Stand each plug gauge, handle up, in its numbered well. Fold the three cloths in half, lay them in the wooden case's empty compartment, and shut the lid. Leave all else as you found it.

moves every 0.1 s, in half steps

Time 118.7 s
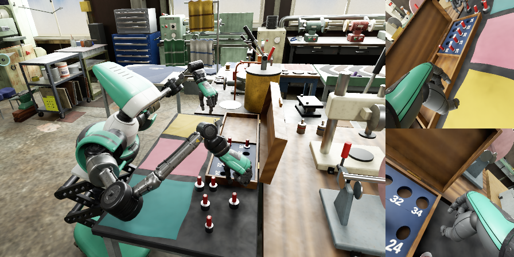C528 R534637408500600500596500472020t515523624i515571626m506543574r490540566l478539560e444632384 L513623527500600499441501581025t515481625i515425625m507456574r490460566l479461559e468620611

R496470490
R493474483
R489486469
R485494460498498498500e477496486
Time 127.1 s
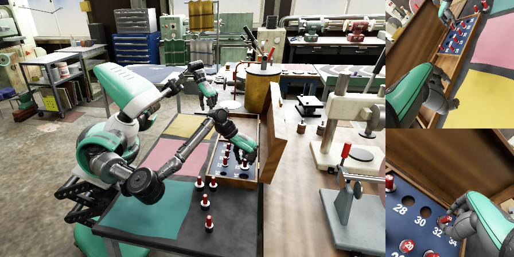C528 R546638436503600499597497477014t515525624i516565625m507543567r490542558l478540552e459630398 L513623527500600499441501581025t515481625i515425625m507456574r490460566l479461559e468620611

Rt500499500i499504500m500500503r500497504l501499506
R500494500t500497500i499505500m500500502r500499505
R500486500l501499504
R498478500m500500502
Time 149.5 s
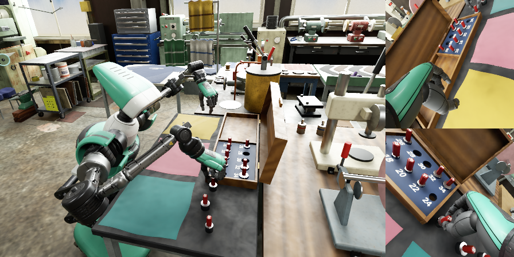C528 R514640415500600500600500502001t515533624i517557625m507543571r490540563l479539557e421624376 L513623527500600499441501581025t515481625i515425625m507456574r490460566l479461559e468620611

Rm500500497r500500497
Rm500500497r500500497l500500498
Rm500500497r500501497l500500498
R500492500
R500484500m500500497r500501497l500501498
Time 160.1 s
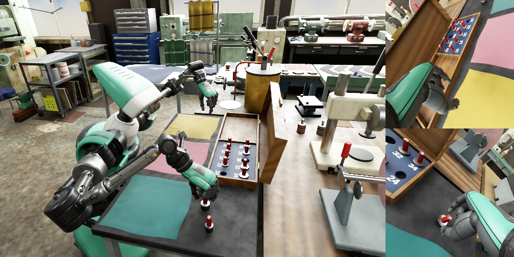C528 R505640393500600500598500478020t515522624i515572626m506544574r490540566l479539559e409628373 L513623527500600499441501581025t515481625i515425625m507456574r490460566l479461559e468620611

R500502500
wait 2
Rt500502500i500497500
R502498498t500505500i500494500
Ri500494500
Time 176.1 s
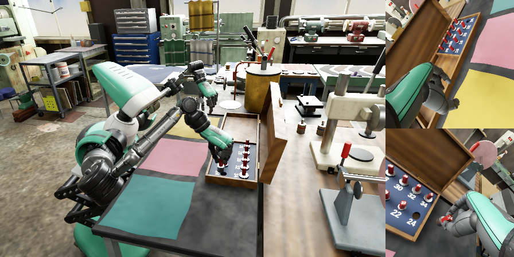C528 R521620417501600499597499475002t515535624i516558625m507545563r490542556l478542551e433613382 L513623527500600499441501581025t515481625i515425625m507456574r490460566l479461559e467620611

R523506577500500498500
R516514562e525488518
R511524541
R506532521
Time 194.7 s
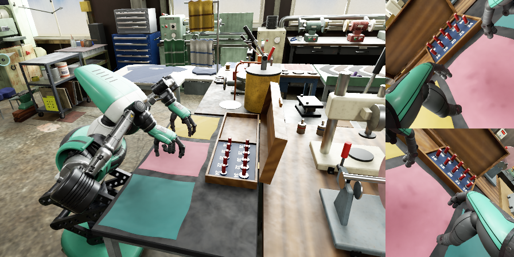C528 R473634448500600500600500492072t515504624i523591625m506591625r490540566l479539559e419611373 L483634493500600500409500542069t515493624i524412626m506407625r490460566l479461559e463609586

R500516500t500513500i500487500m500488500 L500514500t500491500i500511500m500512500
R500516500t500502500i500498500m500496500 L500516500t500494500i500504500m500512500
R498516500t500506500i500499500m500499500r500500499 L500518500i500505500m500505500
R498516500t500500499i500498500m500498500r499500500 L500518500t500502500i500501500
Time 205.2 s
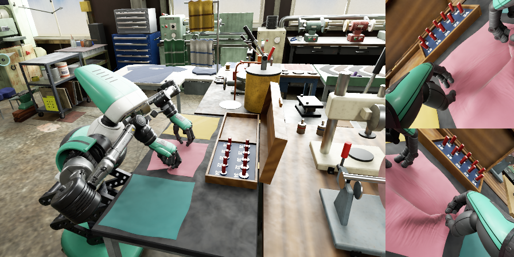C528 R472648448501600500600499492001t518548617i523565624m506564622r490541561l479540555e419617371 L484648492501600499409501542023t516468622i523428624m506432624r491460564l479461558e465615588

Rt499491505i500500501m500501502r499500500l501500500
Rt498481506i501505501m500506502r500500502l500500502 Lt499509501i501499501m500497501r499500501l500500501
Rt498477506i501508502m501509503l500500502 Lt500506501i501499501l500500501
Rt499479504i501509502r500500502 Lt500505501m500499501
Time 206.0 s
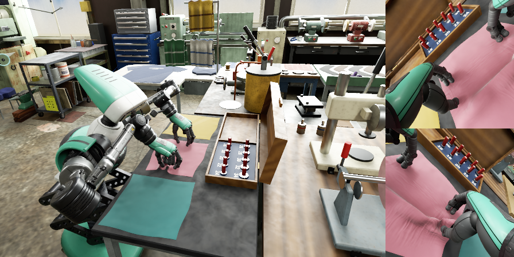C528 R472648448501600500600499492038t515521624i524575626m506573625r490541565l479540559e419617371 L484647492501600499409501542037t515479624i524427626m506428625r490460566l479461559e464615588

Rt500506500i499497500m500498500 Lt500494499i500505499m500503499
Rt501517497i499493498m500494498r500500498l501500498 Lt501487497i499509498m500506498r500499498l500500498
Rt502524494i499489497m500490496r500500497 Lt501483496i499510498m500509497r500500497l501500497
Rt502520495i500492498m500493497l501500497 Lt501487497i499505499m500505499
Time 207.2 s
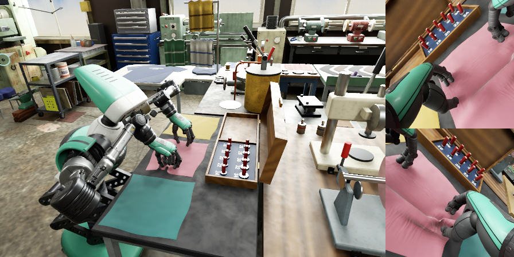C528 R472648448501600500600499492035t515522624i524572626m506572625r490540566l479539560e419617371 L484647492501600499409501542036t515478624i524426626m506429625r490460566l478461560e464615588

Rm500499500 Lt500504501i500498501
R500502500i501500500 Li500499500
Ri500499500m500501500 L500502500
Ri500498499m500501500 L500504500i499501499m500498500
R498504500 Li499503499
Ri500499500 L500506500
Rt500502500i500497500m500496500 Lt500496500i500504500m500504500
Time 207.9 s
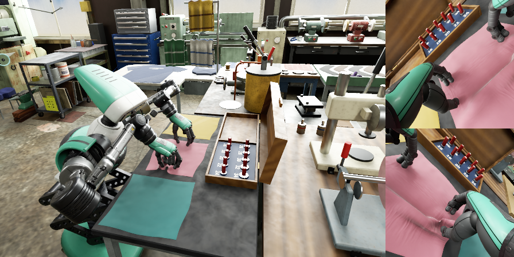C528 R472648448501600500600499492035t515521624i524572625m506572625r490540566l479539560e419617371 L484647492501600499409501542038t515480625i523427625m506427625r490460566l478461560e464615588

R500504500t500504500i500496500m500495500 Lt500494500i500504500m500505500
Rt500505500i500496500m500495500 Lm500505500
Rt500505500i500496500m500495500 Lt500492499i500504500m500506499
Rt500505500i500496500m500495500 Lt501497499i500504500m500506499
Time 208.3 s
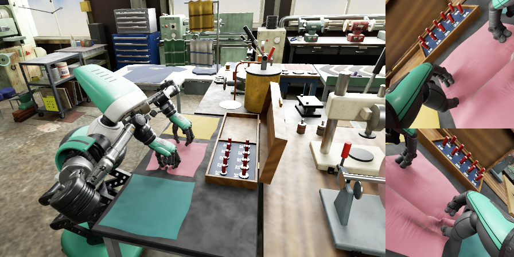C528 R471648448500600500600500492028t515523625i524567625m506566625r490540566l479539560e419617371 L483647492501600499409501542031t514478625i523431625m506432625r490460566l478461560e464615588

Rt500506500i500496500m500495500 L502504500i500504500m500505500
Rt500504499i500496500m500495500 Li500504500m500504500
Rt500502499i500496500m500495500 L502504500i500504500m500504500
Ri500496500m500495500 L502506500t500498500i500504500m500505500
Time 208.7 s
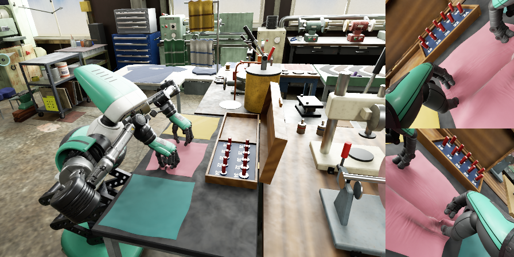C528 R471648448500600500600500492023t515523625i524562625m506561626r490540566l479539560e419617371 L484647493501600499409501542026t515478625i523436625m506438625r490460566l478461560e464615588

Ri500496500m500494500 Li500505500m500505500
Ri500496500m500494500 Li500505500m500505500
Ri500495500m500499499 Li500505500m500503500
Ri500495500 L500504500i500505500m500501500
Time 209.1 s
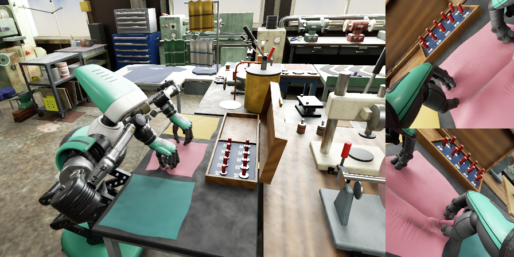C528 R472648448501600500600499492017t515525624i524557625m507557626r490540566l479539560e419617371 L484647492501600499409502542023t515479625i524442625m507441626r490460566l478461560e464615588

Ri500495500 Li500505500
Ri500494500 Li500505500
Rt500503500i499497499m500499500 Li500505500
Rt502520495i497490496m499491497r500500499l500500499 L498506500i500505499
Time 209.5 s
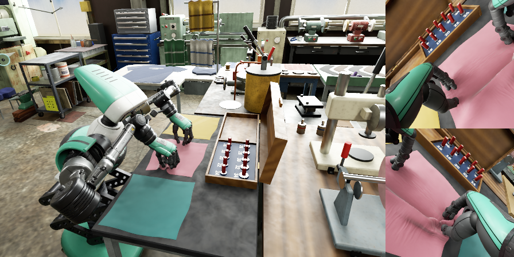C528 R472648448501600500600499491015t515526624i524554626m506558625r490540566l479539560e419617371 L484647492501600499409501542019t515478625i524448626m507440626r490460566l478461560e464615588

Rt504534487i495483491m499484492r500500497l500500497 Lt500494499i500505499m500502499
Rt505539482i495480490m499482490l501500497 Lt502478495i498508497m499510496r500499498l500500498
Ri497481491r500500497 Lt504464487i496513493m499517492r500500497l501500497
R500504500t505531484m498486492r500500497l501501498 L502504500t505458481i494517491m498520490r500500497
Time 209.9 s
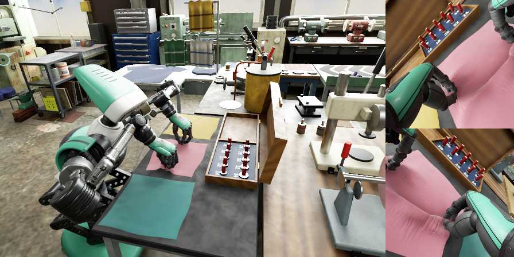C528 R471648448501600500600499492000t516538622i522551625m505550622r491540563l479539557e419617371 L483648493501600499409501542000t515463622i522455624m506449622r490460564l478461558e464615588

R500504500t504532483i495479490m500485492l500500498 Lt505469484i495516491m499513493r500500497l501499497
Rt504533482r500500497l500500498 Li496518491r500500497
R500500500500500500500t504534482i494479490m499485492l500500498 L500500500t501506504i502499501m500496505r500500503l500500503
R500500500t504535482i493479490m499484491r499500497l500501498 Lt501503504m501497505l500501504
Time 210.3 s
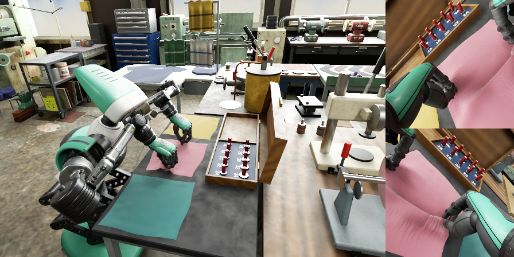C528 R472648448501600500600499492000t517537622i524549625m505548623r491540559l479540554e418617371 L484648492501600499409501542000t514460622i523455624m505453622r490460562l479460556e464616588

Ri493479489l500501498 Lt501500503m501498504
Rt504537480i492478488m498484490r500501498l500501498 Lt501497501m500502501
Ri492479489m498483490 Lt501495501
Rl500501499 Lt501497500i499498500m500496500
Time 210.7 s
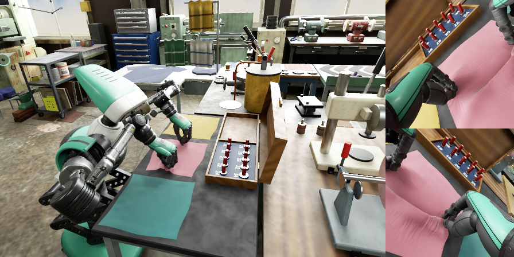C528 R472648448501600500600499491000t517537623i525549625m506548624r490541557l478541552e418617371 L484647492501600499409502542000t514460625i525452625m506452625r490460566l479461560e464615588

Rt504538480r499501499 L500500500t501504499i500492500m500489499
R500500500m498483489 L500496500t501512498i500486501m500483499
Rr499501499 L500490500t501520498i500481500m500482500
Rt504539479m498482489r500502499 L500486500t500520500i500481501m500483501
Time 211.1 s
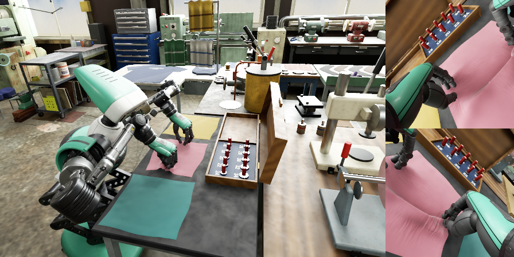C528 R472648448501600500600499492000t517537623i525549625m506547624r490542556l478542551e418617371 L484646493501600499409501542018t515470624i525439626m506435625r490460566l479461560e464615588

L500486500t500518501i499481500m500484501
R500500500r500501500 L500488500t500516501i499482500m500484500
Rm498482488 Lt500516500i499482499m500483500
Lt500517500i500482500m500482500
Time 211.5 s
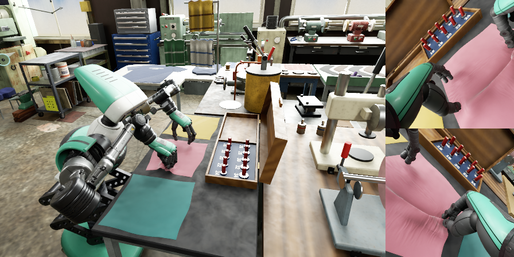C528 R472648448501600500600499492000t517537624i525549625m506547625r490543556l478542551e418617371 L484644493501600499409501542062t515491625i523415626m506415625r490460566l479461560e464614588

Lt500518499i500485500m500482500
Lt500515499i500488500m500486500
hold
Li500495499
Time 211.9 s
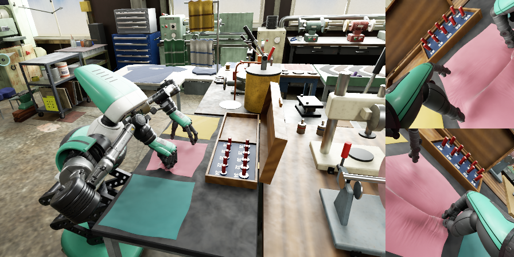C528 R472648448501600500600499492000t517537624i525549625m506547625r490543556l478542551e418617371 L484644493501600499409501542096t515510624i524398625m506397626r490460566l479461560e464614588

hold
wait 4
Rt504538480
Rt502530486i494487493m499490492r500499501l501499501
Rt499505497i499506500m500510499r500498503l501498503
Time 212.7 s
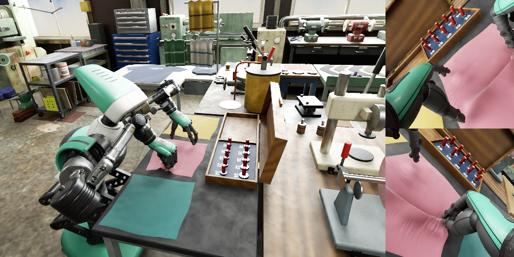C528 R472648448501600500600499492000t517537624i526548625m506547625r490543556l478542551e418617371 L484644493501600499409501542096t515512623i524395625m506395626r490460566l479461560e464614588

R500500500t498483501i498526501m501528502r500497507l501497505
Rt498477501i497528500m500524501r500499505l500498506
Rt499476501i498523499m500526500r500499504
Rt500488500i499510499m500515499r500500502l500501503
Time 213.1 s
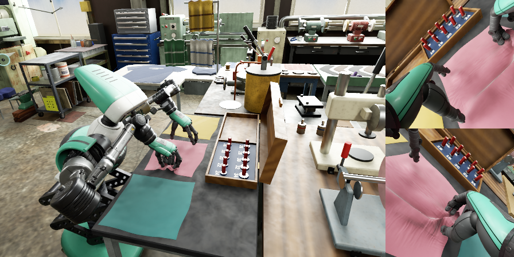C528 R472648448501600500600499492040t515519624i524575625m506574625r490541562l478539558e418617371 L484644493501600499409501542096t515512623i524395625m506395626r490460566l479461560e464614588

Rt500496500i499503500m500508500r500500502l501500502
Rm500498501r500500502
Rr500500502
R498498500t500501500m500501500
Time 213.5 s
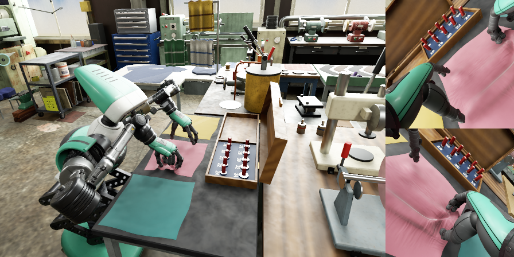C528 R472648448501600500600499492048t515516624i523578625m506580625r490540565l479539560e418617371 L484644493501600499409501542096t515512623i524395625m506395626r490460566l479461560e464614588

R500498500t500506500i500498500m500500499
R504498499t500511499i500496500m500498499r500500498l500500498
R506500499t501515498i500494499m500494499r500500497l501500497
R504500499t500496500i501501500m500498500r500500501l500501500
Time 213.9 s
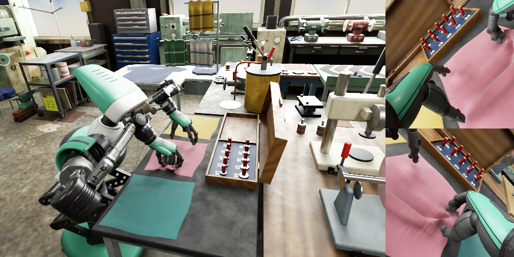C528 R472647448501600500600499492035t515526623i523574625m506578624r490540564l479539558e419617371 L484644493501600499409501542096t515512623i524395625m506395626r490460566l479461560e464614588

R504500499m500500501l500500501
R504500499r500500502
R504500499r500500501l500500501 L500502500
R504500499 L500506500
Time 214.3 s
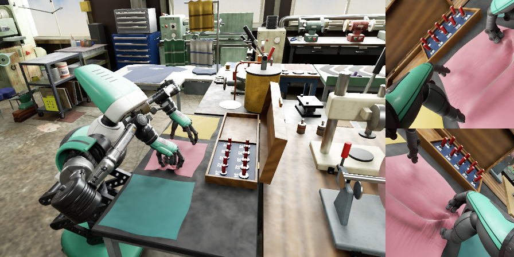C528 R473647448501600500600499492045t515517624i524577625m506578625r490540566l479539559e419617371 L484644493501600499409501542096t515512623i524395625m506395626r490460566l479461560e464614588

R506500499 L500510500
R506498497 L500510500
R504498497 L498510500
R504500499 L498510500
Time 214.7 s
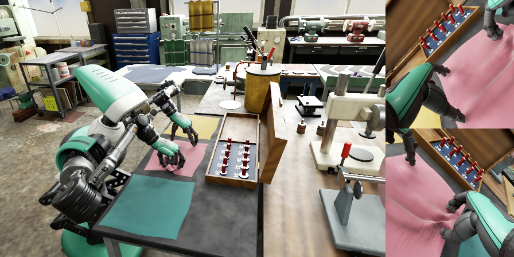C528 R474647447501600500600499492045t515517624i524577625m506578625r490540566l479539560e419617371 L484647493501600499409501542096t515512623i524395625m506395626r490460566l479461560e465615588

L498508500
R500502500 L500506500
R500502500
R500502500 Lm500499500
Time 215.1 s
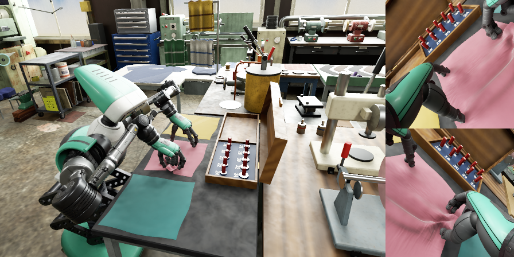C528 R475648447501600500600499492045t515517624i524577625m506578625r490540566l479539560e419618371 L484648493501600499409502542096t515512623i524395625m506395625r490460566l479461560e465616588

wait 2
Rt500499501 Lt500498501i500502501m500502500
L500504500
L500506500
Lt500497501m500502500
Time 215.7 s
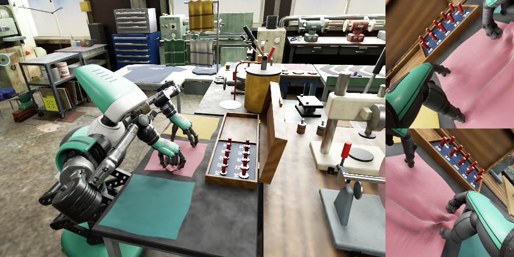C528 R475648447501600500600499492045t515517625i524577625m506578625r490540566l479539560e419618371 L484648492502600498409502542096t515511623i524397625m506396625r490460566l479461560e465616588

Lt500495502i500503501m500504501
L500506500t500486503i500507502m500509501r500499498l500499498
Lt500474504i499513503m500515501r500500497l501500497
Rt500498500 L498508500t501465503i499518502m500521500l501500497
L498508500t501462501i499519501m500521499r500500497l501500497
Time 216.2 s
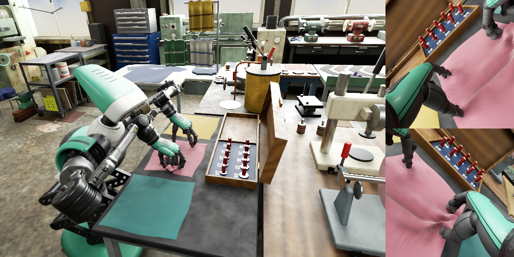C528 R475648447501600500600499492045t515517625i524577625m506578625r490540566l479539560e419618371 L484647492501600498409502542079t514500626i523406628m506406625r490460563l479461557e465616588

Lt502468500m500514499r500500497
L504508499t502476498i500509499l500500498
Lt502486498i500503498m500499500r500500497l500500498
L506508499t501493498i500499498m500497500l500499498
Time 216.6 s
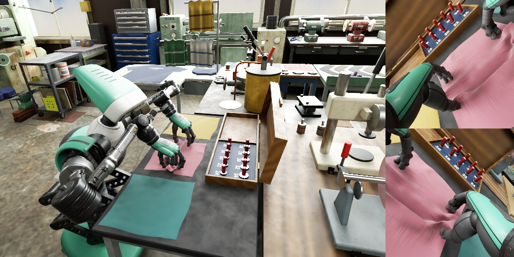C528 R475648448501600500600499492046t515516625i524577625m506578625r490540566l479539560e419618371 L483647493500600499409500542053t514488627i523419627m506420624r490460560l479461554e465616588

Rt500499499 L504506499t501494498i500500499m500499500r500499497l500499498
Lt501495498l500500499
Lt501499499i501497500m500497501r500500502l501500501
Lt501506500i501492500m500492501r500500507l501502503
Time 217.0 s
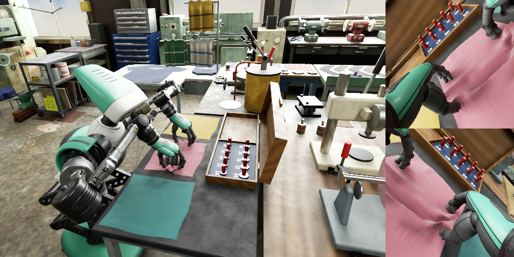C528 R475648447501600500600499492047t515515624i524577625m506577625r490540566l479539560e419618371 L484647493500600499409501542055t515488625i523419626m506418625r490460558l479460553e465616588

Lt500510500i501489500m500490501r500500505l500501506
Rt500501501 Lt500511499m500491500r500500504
Lt500511499m500493500r500500502
Lt501509499m500494500r500500502l500500502
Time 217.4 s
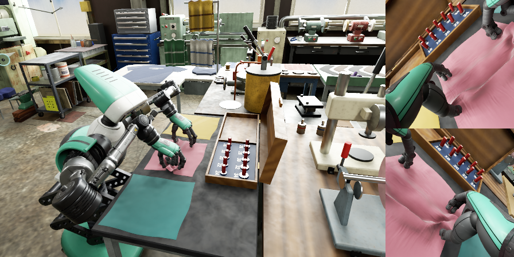C528 R475648447501600500600499492047t515515624i524577625m506577625r490540566l479539560e419618371 L484648493501600499409501542073t515497624i524408626m506410625r491460564l478461558e465616588

Rt500501500 Lt501506500m500494500r500500502
Rt500501500 L502506498t500498500i500502499m500499500
Lt500490501i500502500m500503500
L500506500t501479500i499506500m500509500r500500498l501499498
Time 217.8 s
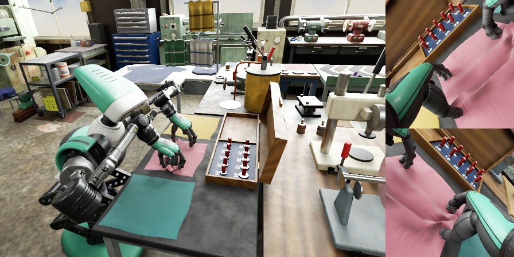C528 R475648447501600500600499492046t515516625i524577625m506577625r490540566l479539560e419618371 L484648492501600499409502541075t515500624i524410625m506410625r491460566l478461560e465616588

Rt500501500 Lt501469499i499511501m500514499r500500497
L502508500t502463496i499514500m500517498l501500497
Lt502469495i499512499m500513498r500500497l501500497
L504508499t502481496i500508499m500506499l500500498
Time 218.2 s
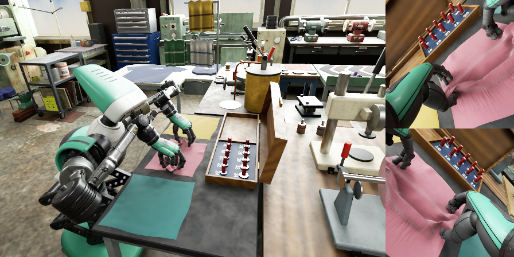C528 R475648447501600500600499492046t515516625i524577625m506577625r490540566l479539560e419618371 L484648492501600498409502542027t516466621i523420625m506427623r491460562l479461556e465616588

Lt500504501i500503500m500497501r499500500l500500501
Lt499521504i501497500m500490502r499500502
Lt499525503i501494500m500488502r500500502l500501503
Rt500502499 Lt499521501m500491501r500500502l500500502
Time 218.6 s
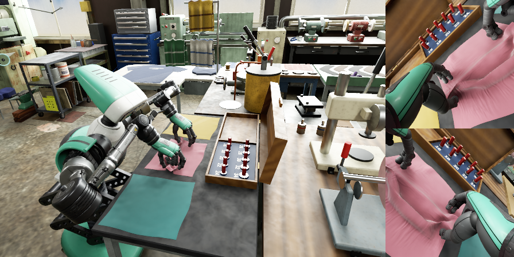C528 R475648447501600500600499492046t515516625i524577625m506577625r490540566l479539560e419618371 L484648492502600498409502541045t516477623i524417625m506418625r490460564l479461558e465616588

Lt499521501i500495500r500500502l500500502
L496506501t499520501i500498500m500496501r500500502
Rt500501500 Lt500519500i499500500m500496501
Lt500518500i500501500
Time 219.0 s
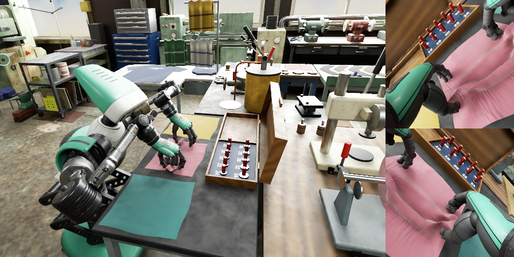C528 R475648447501600500600499492045t515517624i524577625m506577625r490540566l479539560e419618371 L484648492501600499409501541060t515490624i524414625m506416625r490460566l479461560e465616588

Lt500517499m501497501
Lt500504500m501500500
Lt501485499i500507500m500507499r500499499l500500499
Lt502465496i499514499m500514497r500500497l500500497
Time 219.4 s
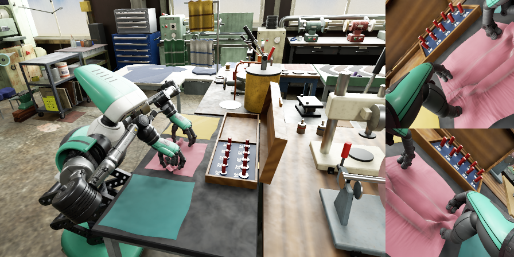C528 R475648447501600500600499492045t515517624i524577625m506577625r490540566l479539560e419618371 L484648492501600499409501541063t514495624i524418625m506417625r490460565l479461559e465616588

Rt500500501 Lt504451490i498521497m499522495l501500497
Rt500499500 Lt504456489i498519497m499518496r500500497
Rt500499500 Lt502476492i499515497m500513498r500500497l501499497
Rt500499500 Lt499499501i500510499m500507501
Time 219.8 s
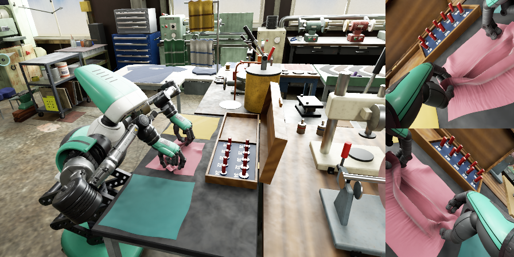C528 R475648447501600500600499491046t515516624i524577625m506577625r490540566l479539560e419618371 L484648492501600498409502542000t518450615i522435623m506439621r490460561l479460555e465616588

L496506503t498511506i500505500m501501502r500500497
Lt498513507i501503501m500499503r500500497l500500498
Lt499510505l500500498
L498508500t499506502i500502500
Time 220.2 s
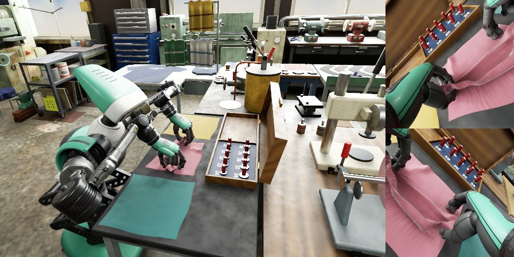C528 R475648447501600500600499492045t515517624i524577625m506577625r490540566l479539560e419618371 L484648492502600498409502541011t516463622i523436625m506439624r491460558l479460553e465616588

Lt499510502i500496501m500494501r500500502l500500502
Lt499517502i500489501m501486501r499499505l500500503
Lt500520502i501485501m501483501r500500505l500501503
L498508500t500521502i501484501m500485501l501502503
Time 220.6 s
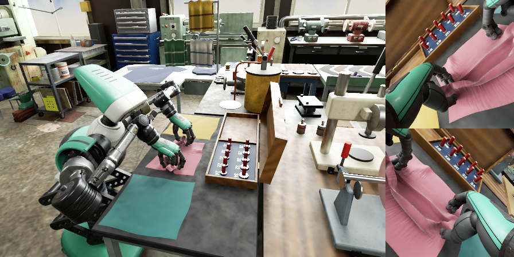C528 R475648447501600500600499492045t515517624i524577625m506577625r490540566l479539560e419618371 L484648492502600498409502542029t515472623i523429625m507426624r490460563l479461556e465616588

Lt500521501i501486500m500489501r500500502l501501503
Rt499498500 L498508500t500520501i501489500m500492501r500500502l500500502
Lt500520501i500492500m500494501
L498506502t501518501i500497501r500500502l500500501
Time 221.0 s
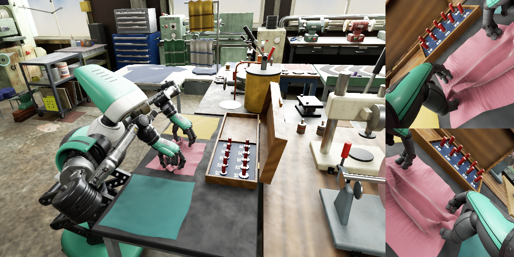C528 R475648447501600500600499492046t515517624i524577625m506577625r490540566l479539560e419618371 L484648492501600498409502541049t515482624i524416625m506420625r490460565l479461558e465616588

Lt501517500i500503500l500500501
Lt500504501i500505500m500502501
Lt500498501i500505500m500504501
Lt500498500i500505500m500504500
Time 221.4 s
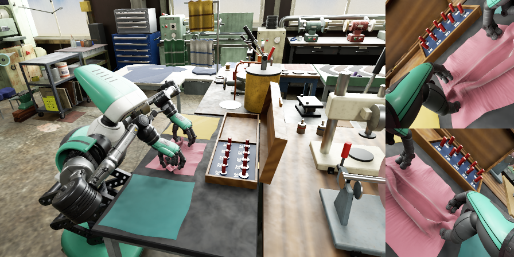C528 R475648447501600500600499492046t515516624i524577625m506577625r490540566l479539560e419618371 L484647492501600499409502542052t515487625i524421625m506419626r490460566l478461559e465616588

Lt500497500
Li500501500m500503499
Lt501483498i499507499m500509498r500500498l501499499
L498506500t502470493i498514497m499515496r500500497l501500497
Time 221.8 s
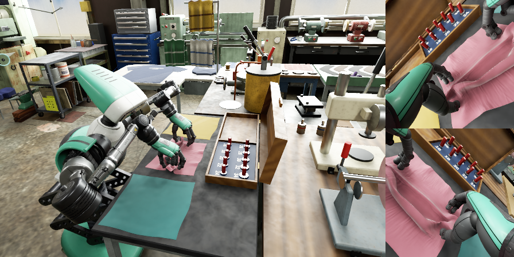C528 R475648447501600500600499492046t515516624i524577625m506577625r490540566l479539560e419618371 L484648493501600499409501542043t515484624i523426625m506425624r490460565l479461559e465616588

Rt500499500 Lt503466491i498516497m499516496
Lt503472491i499513497m500513497r500500497l501500497
L500504500t500493499i500508499m500507500r500500497
Lt499506504i500504501m500502502l501499498
